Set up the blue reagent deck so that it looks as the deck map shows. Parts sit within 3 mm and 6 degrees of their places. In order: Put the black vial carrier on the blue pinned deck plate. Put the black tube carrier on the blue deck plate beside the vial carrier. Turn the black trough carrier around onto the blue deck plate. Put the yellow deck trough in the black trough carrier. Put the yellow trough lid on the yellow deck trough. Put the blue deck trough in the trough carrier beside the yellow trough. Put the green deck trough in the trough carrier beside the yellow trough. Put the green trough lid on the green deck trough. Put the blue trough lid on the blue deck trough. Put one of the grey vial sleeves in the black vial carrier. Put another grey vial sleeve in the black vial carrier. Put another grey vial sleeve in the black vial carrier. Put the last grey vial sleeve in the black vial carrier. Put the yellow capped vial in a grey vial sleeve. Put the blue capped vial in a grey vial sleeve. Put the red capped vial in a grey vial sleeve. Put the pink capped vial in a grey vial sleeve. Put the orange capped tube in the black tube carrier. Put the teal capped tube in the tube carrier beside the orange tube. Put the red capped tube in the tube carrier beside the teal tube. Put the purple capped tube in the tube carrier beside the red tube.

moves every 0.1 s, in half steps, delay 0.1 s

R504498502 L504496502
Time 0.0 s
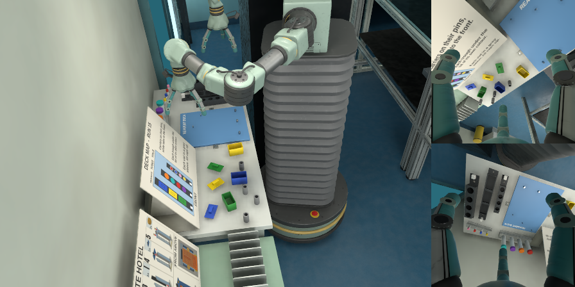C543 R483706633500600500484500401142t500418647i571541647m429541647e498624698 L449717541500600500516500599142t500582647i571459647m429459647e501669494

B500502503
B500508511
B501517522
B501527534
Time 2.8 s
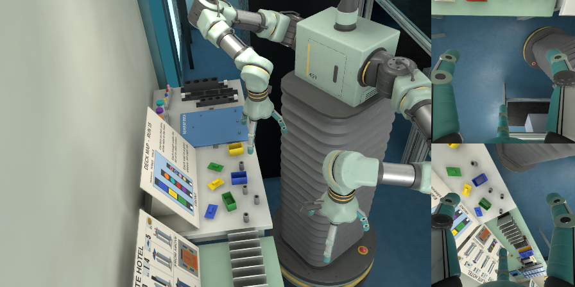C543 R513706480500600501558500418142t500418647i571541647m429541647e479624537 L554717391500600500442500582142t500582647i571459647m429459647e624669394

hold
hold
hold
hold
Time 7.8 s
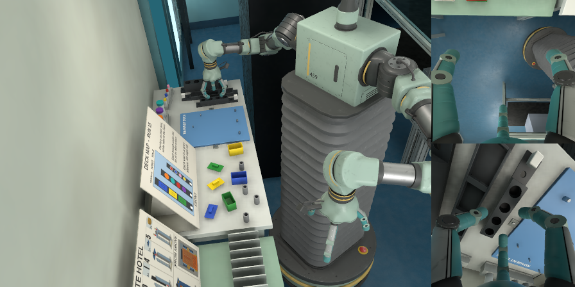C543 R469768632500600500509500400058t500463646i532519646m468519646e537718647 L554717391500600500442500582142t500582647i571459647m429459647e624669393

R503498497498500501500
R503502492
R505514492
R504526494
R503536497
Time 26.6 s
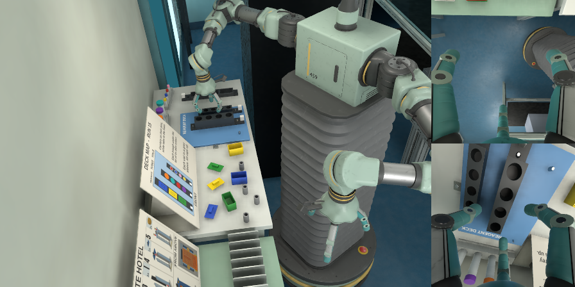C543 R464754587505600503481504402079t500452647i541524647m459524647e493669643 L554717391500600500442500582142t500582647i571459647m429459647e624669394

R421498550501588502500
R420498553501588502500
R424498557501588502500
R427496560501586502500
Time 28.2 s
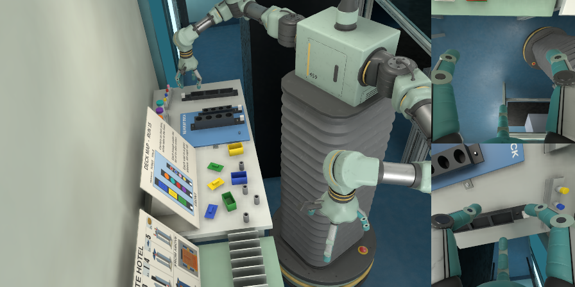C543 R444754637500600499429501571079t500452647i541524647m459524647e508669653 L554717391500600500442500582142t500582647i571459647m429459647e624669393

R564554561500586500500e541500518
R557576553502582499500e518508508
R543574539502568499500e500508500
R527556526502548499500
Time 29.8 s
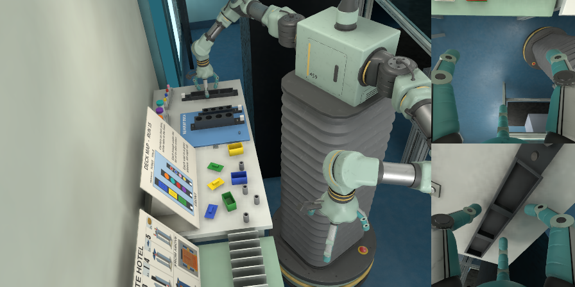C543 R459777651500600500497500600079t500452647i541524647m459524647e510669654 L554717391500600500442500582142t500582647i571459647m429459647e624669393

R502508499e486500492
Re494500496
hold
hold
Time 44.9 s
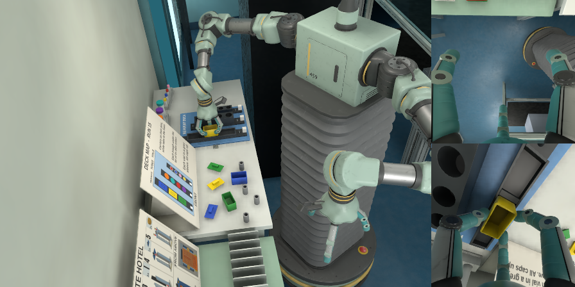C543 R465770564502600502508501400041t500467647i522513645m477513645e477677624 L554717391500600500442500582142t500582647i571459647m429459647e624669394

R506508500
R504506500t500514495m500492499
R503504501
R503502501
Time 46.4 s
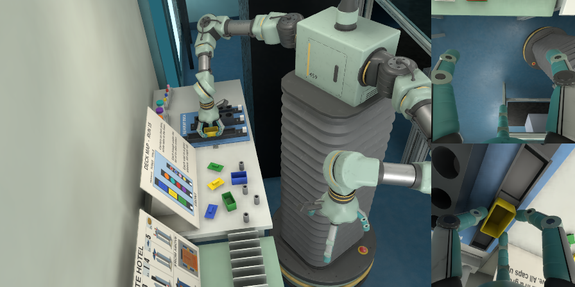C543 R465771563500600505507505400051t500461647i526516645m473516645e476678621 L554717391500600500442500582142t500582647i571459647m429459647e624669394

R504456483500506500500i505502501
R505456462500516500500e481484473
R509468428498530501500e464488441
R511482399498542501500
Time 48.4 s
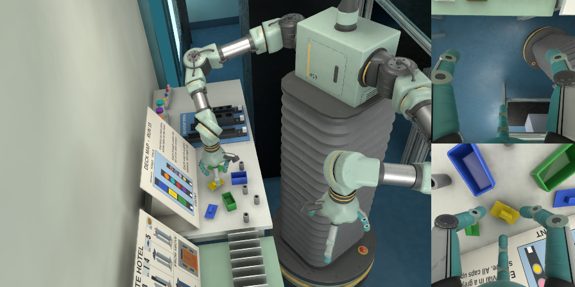C543 R471771497501600500420501440063t500460647i534519646m466520646e463683561 L554717391500600500442500582142t500582647i571459647m429459647e624669394

hold
hold
hold
R500498506
hold
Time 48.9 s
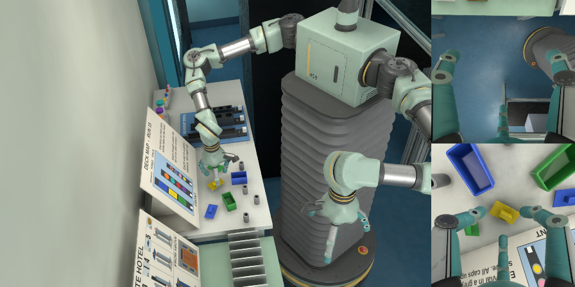C543 R471771497500600500420500440063t500460647i534519646m466520646e463683562 L554717391500600500442500582142t500582647i571459647m429459647e624669394

hold
hold
R501504504501502502500t500504500i497498501m503498501
R501512504t500512500i490495501m510494501
R501526504t500512500i490494500m510494500
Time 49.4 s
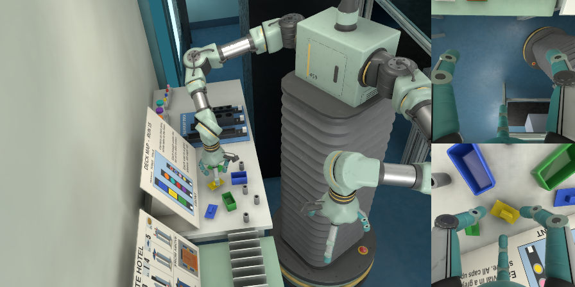C543 R471771498500600500420500440061t500461647i534519646m466520646e463683562 L554717391500600500442500582142t500582647i571459647m429459647e624669394

R501534504t500513500i489494500m511493500
R501532504498500501500t500503499i495497498m505497498
R501524504t500506498i491495497m509495497
Rt500501500i499499500m501500500
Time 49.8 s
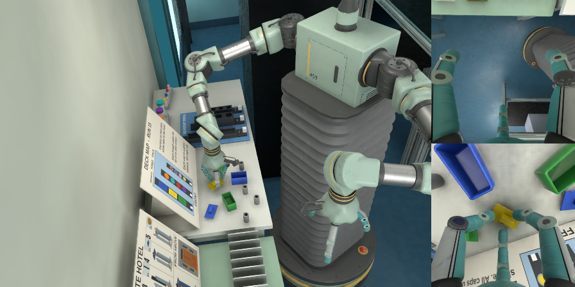C543 R471777498500600501420500440034t500476647i522513647m478512647e464687561 L554717391500600500442500582142t500582647i571459647m429459647e624669394

Rt500504499i496498499m504498499
Rt500500501i500500502m499500502
Rt500502500i498499500m502499500
Rt500499501i501501501m499500501
Rt500503500i497498500m503499500
Rt500504500m503498500
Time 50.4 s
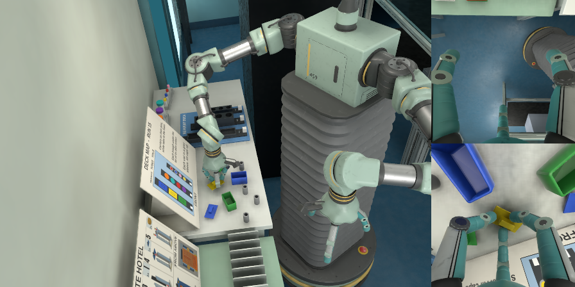C543 R471778498499600500420499440026t500479646i518511646m482510646e464688561 L554717391500600500442500582142t500582647i571459647m429459647e624669394

Rt500504500i496498500m504498500
Rt500504500i496498500m504498500
Rt500504500i496498500m504498500
Rt500504500i496498500m504498500
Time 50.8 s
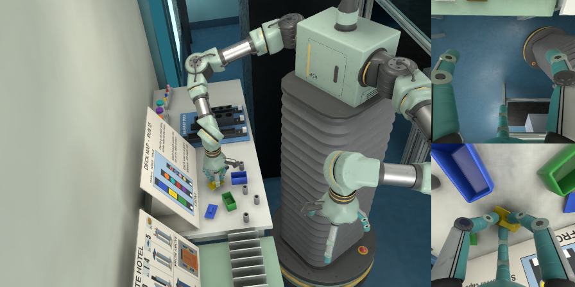C543 R471778498499600500420499440016t500484646i514508646m486508646e464688561 L554717391500600500442500582142t500582647i571459647m429459647e624669394

Rt500504500i496498500m504498500
Rt500504500i501500500m499500500
Rt500501499i497498498m503498498
Rt500504498i492496496m508496496
R501496502t500504497i490495495m510495495
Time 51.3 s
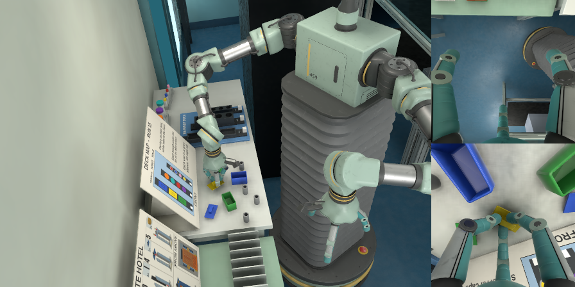C543 R471778498499600500420499440012t500488647i513507647m487507647e464688561 L554717391500600500442500582142t500582647i571459647m429459647e624669394

R500484504
R500466511500502500500t500504498
R499438530499506498500
R499418552499510498500i491497496
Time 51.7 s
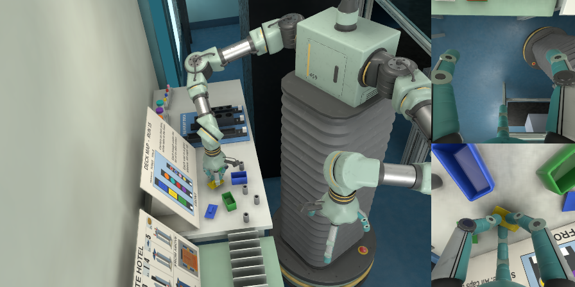C543 R471776498499600500420500441009t500488645i512506646m488506646e464686562 L554717391500600500442500582142t500582647i571459647m429459647e624669394

R497414581499516496500m509497496
R495428603498522494500
R493454621498528494500
R494476629497530493500
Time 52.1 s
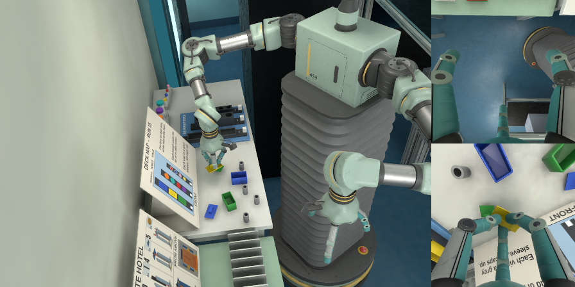C543 R471762510501600499415500448009t500488646i512506646m488506646e462677576 L554717391500600500442500582142t500582647i571459647m429459647e624669394

R495490631496532495500
R493496631495532493500
R493498631496532495500
R494498633496532495500
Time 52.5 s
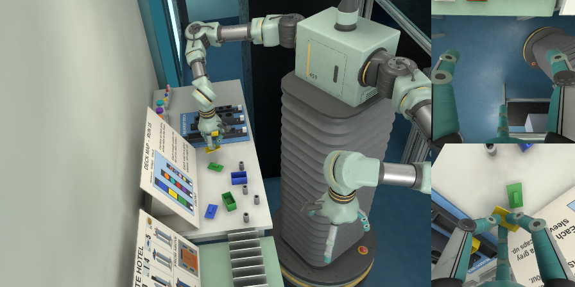C543 R469760533504600496406502465009t500488646i512506646m488506646e465674601 L554717391500600500442500582142t500582647i571459647m429459647e624669394

R495498631496530495500
R495498626496528495500
R495498605496524495500
R497498581499518496500
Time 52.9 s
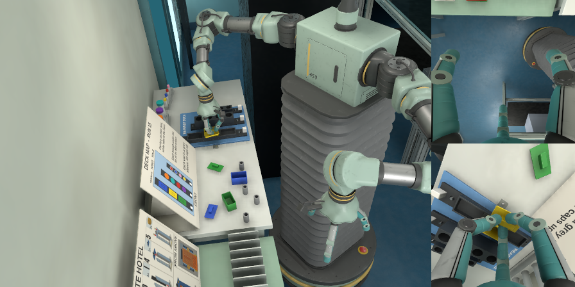C543 R468760556506599492402504483009t500488646i512506646m488506646e477672624 L554717391500600500442500582142t500582647i571459647m429459647e624669394

R498502546499510498500
R500506522
hold
hold
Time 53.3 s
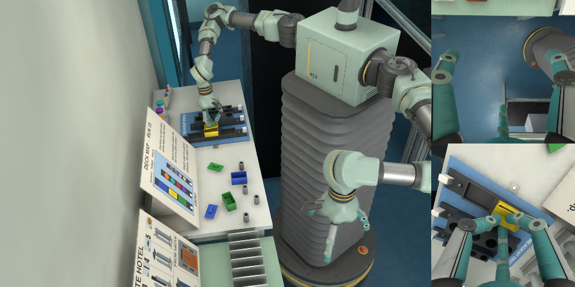C543 R468760566507599490401506491009t500488646i512506646m488506646e483672633 L554717391500600500442500582142t500582647i571459647m429459647e624669393

hold
hold
Ri490498495m510498495
hold
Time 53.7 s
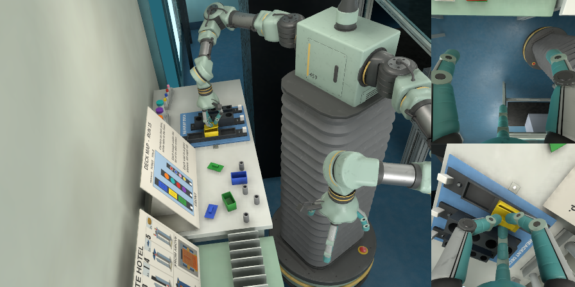C543 R468761566507599490401506491009t500488646i512506646m488506646e483672633 L554717391500600500442500582142t500582647i571459647m429459647e624669394

R502498499
R504498499
hold
hold
hold
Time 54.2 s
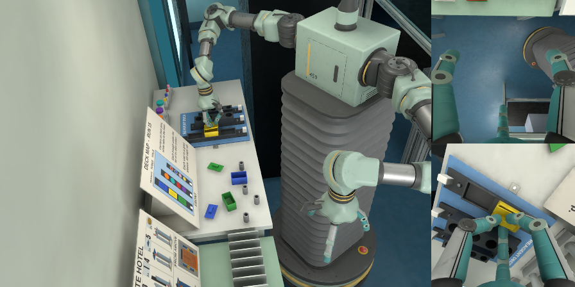C543 R468761566507599490401506491009t500489645i511507646m488507646e483672633 L554717391500600500442500582142t500582647i571459647m429459647e624669394

hold
R502500499500502504500
R502502499498504507500
R502506499
R503508501t500503499i491498496m510498496
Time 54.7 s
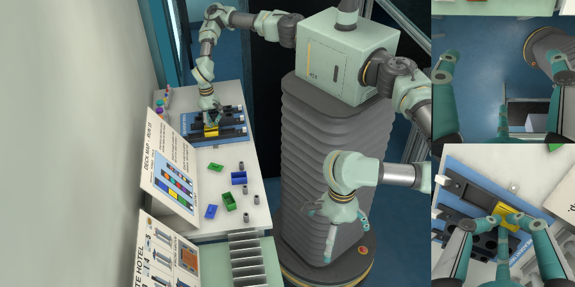C543 R468761566504599490400503493009t500489645i511507646m488507646e483672633 L554717391500600500442500582142t500582647i571459647m429459647e624669394

R499510503
R498508505
R494508507
R495506508
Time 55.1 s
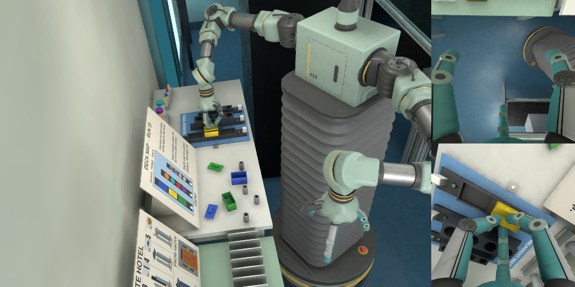C543 R467763566504599490400503493010t500489646i512507646m488507646e483672633 L554717391500600500442500582142t500582647i571459647m429459647e624669394

R496506506503500501500t500502499
R501506502508500505500
R505506496514500508500
R507506495514500509500i490498496
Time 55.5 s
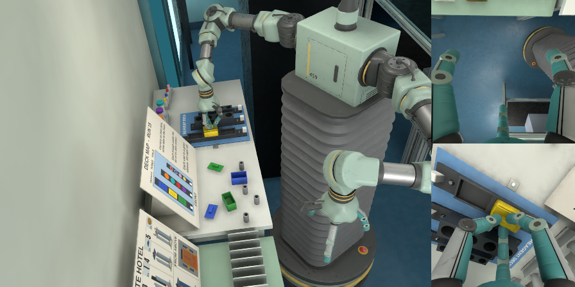C543 R467765567502600492400502493010t500489646i512507646m488507646e483673632 L554717391500600500442500582142t500582647i571459647m429459647e624669394

R506504493512500508500
R505502496
R504500499503500503500
hold
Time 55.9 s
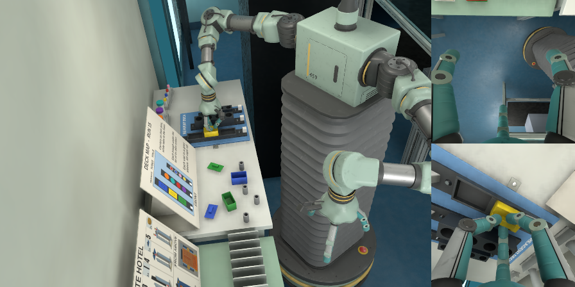C543 R467766566498600499400498493010t500489646i512507646m488507646e480674628 L554717391500600500442500582142t500582647i571459647m429459647e624669394

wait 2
Rt500502499i492498497m508498497
R502496499t500501500i497499499m503499499
R502494499t500499500i501500500m499500500
R502492499t500498500i502501500m498501500
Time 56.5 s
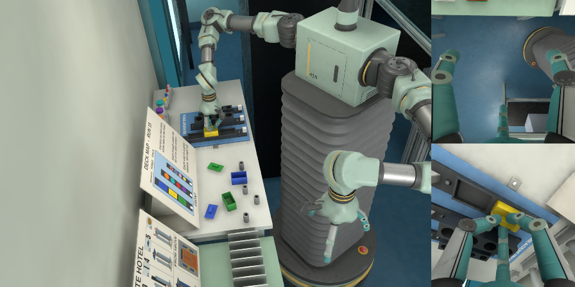C543 R467766566498600499400498493011t500488646i512507647m488507647e480674628 L554717391500600500442500582142t500582647i571459647m429459647e624669394

R503482501t500497500i503502500m498502500
R501470502t500495500i503502500m497502500
R501460502t500488501i509506500m491505500
R502462499t500481501i515509500m484509500
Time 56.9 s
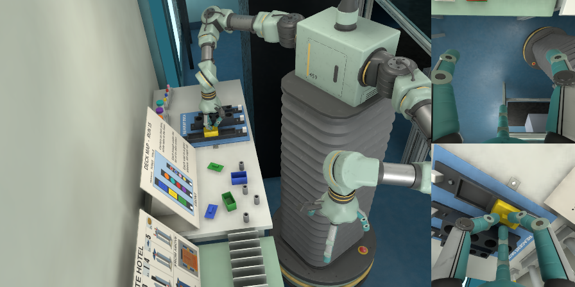C543 R467762566498600499400498493019t500484646i516509647m485509647e480673629 L554717391500600500442500582142t500582647i571459647m429459647e624669394

R508474486500490500500t500478500i518511500m481511500
R516486468500478500500e478494470
R526496439502458499500
R533498412502442499500
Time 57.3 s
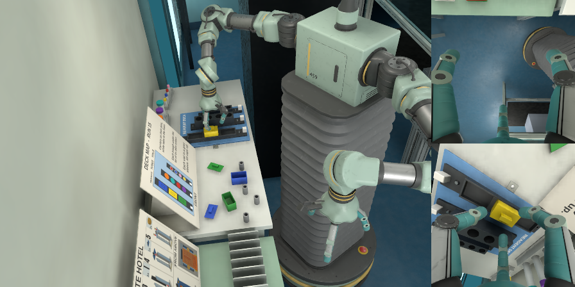C543 R469758563498600499401498485062t500460646i533520647m466520647e480672628 L554717391500600500442500582142t500582647i571459647m429459647e624669394

R542498392502430499500
R547498383500426500500i501500500
R549496382500424500500
R549498382500424500500
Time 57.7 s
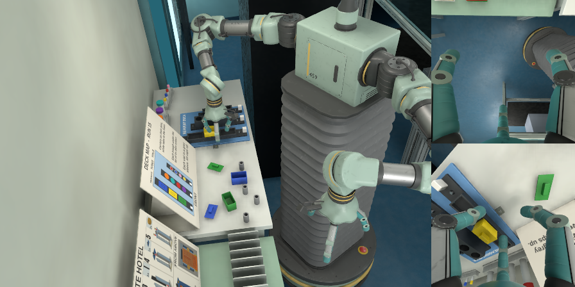C543 R475759544498600499416498446066t500459646i535520647m464521647e470673612 L554717391500600500442500582142t500582647i571459647m429459647e624669393

R548496381499424498500
R548498381499424498500
R546498381500424500500
R547504383502426499500
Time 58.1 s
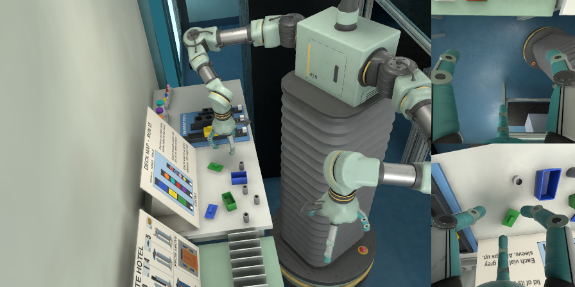C543 R483758522500600499449499414066t500459646i535520647m464521647e463676589 L554717391500600500442500582142t500582647i571459647m429459647e624669394

R545518388500428500500
R542536398500432500500
R532544421500446500500
R522540446500462500500
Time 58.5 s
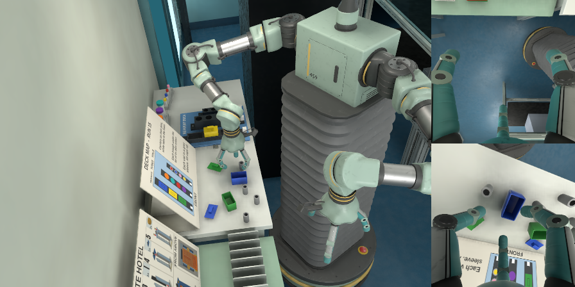C543 R491763502500600500491500400066t500459646i535520647m464521647e462679565 L554717391500600500442500582142t500582647i571459647m429459647e624669394

R511524474498480501500
hold
R501500502498498501500
hold
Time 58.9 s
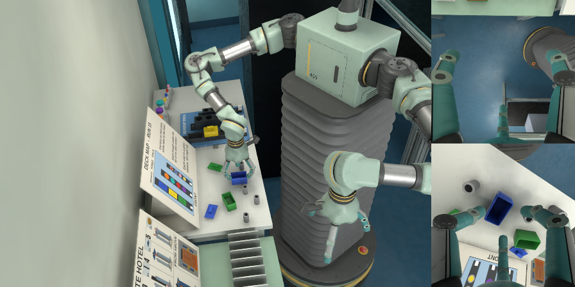C543 R493767497500600500504500400066t500459646i535520647m464521647e464684557 L554717391500600500442500582142t500582647i571459647m429459647e624669394

hold
hold
hold
hold
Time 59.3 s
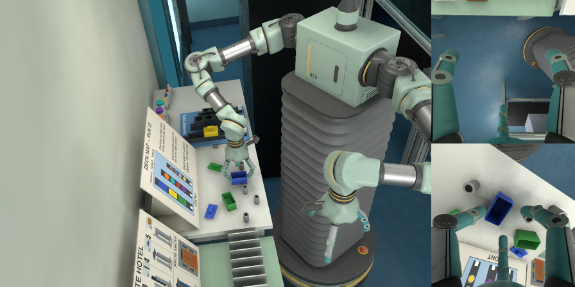C543 R493767497500600500504500400066t500459646i535520647m464521647e464684557 L554717391500600500442500582142t500582647i571459647m429459647e624669394

R500498504
hold
hold
hold
R501502504
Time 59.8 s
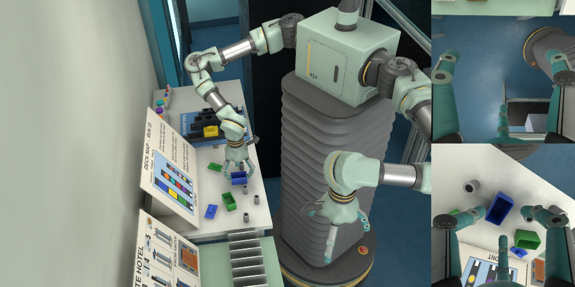C543 R493767497500600500504500400066t500459646i535520647m464521647e464684557 L554717391500600500442500582142t500582647i571459647m429459647e624669394

R502508506
R503518507
R502526506
R501532504
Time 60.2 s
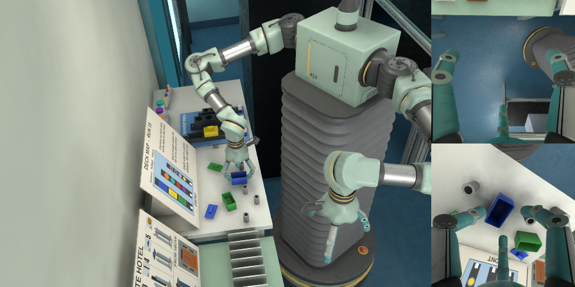C543 R493769497500600500504500400066t500459646i535520647m464521647e464686557 L554717391500600500442500582142t500582647i571459647m429459647e624669394

R501534502
R501526504
R501518504
hold
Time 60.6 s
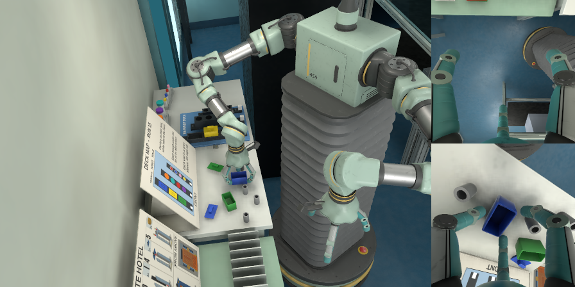C543 R493775498500600500504500400066t500459646i535520647m464521647e466690557 L554717391500600500442500582142t500582647i571459647m429459647e624669394

hold
hold
Rt500504500i496498500m504498500
Rt500511500i489494500m511494500
Rt500511500i489494500m511494500
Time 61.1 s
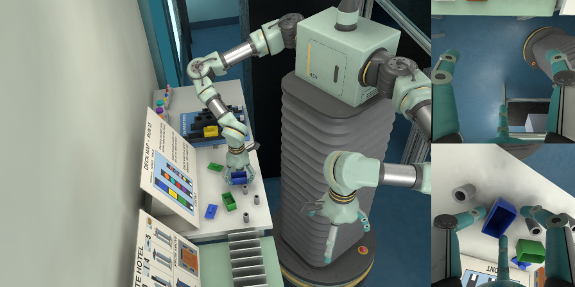C543 R493776498500600500504500400061t500462646i533519647m466520647e466691557 L554717391500600500442500582142t500582647i571459647m429459647e624669394

Rt500508501i493496500
Rt500502499i497497498m503497498
Rt500506497i493495496m506495496
R499496503t500509496i490493495m509493495
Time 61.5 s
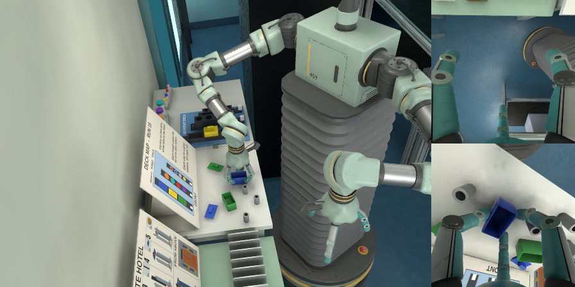C543 R493776498500600500504500400046t500467647i526516647m474516646e466691557 L554717391500600500442500582142t500582647i571459647m429459647e624669394

R500486504i493494497m507493497
R495468508t500512497i494492498
R485440523m503494499
R473416541i496491498
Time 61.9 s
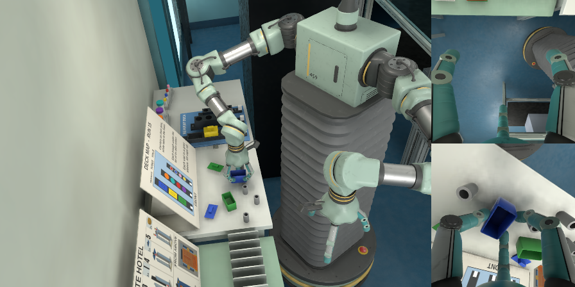C543 R492773498500600500504500400041t500468646i522516645m478515644e465689558 L554717391500600500442500582142t500582647i571459647m429459647e624669394

R459406561499498498500
R450412575t500511497i496490498m502493499
R440434590497498499500
R434454596497498497500t500511496i497490497
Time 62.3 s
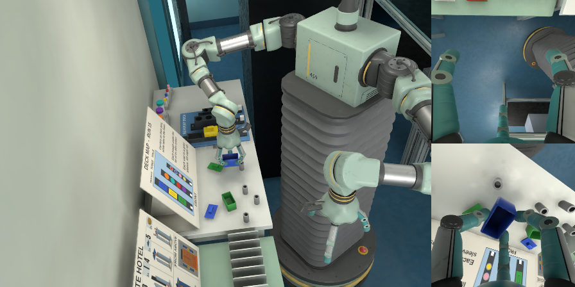C543 R485758508500600499505499400041t500467647i522515646m478514645e462678569 L554717391500600500442500582142t500582647i571459647m429459647e624669394

R430476602497498497500
R427488605497498497500t500512496i497490497m501493499
R426496608497498497500
R426498608495498498500
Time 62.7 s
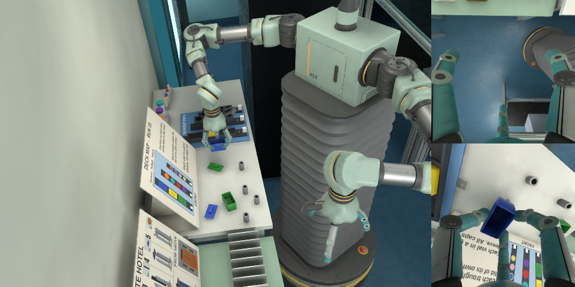C543 R473754526502600497506497400041t500467647i523514645m479514645e463673592 L554717391500600500442500582142t500582647i571459647m429459647e624669394

R427498605494498496500i498490498m500493499
R428498607
R427498605497498497500
R428498603i497491498m499492499
